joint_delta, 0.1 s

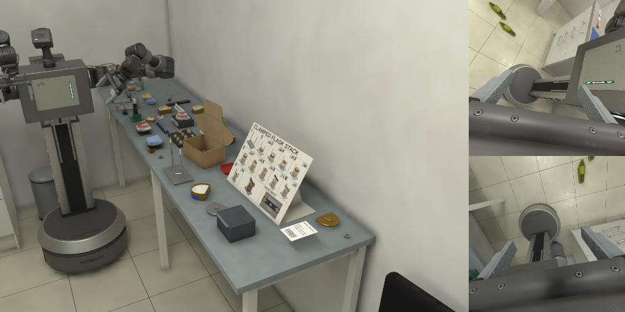R joints 142 31 -89 126 -84 53 -171, 342 -181 350, 0 0 -100, 0 -100 0, 110. L joints 103 56 -63 116 -73 55 -70, 385 204 331, -27 -70 -66, -85 -15 50, 110. Torso joints 700. Base. Camera 2501 -119 1039, -80 39 -46, 45 90 -1

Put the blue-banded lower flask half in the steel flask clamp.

R501500500500500501500500 L421565558494518511701500 B500500500
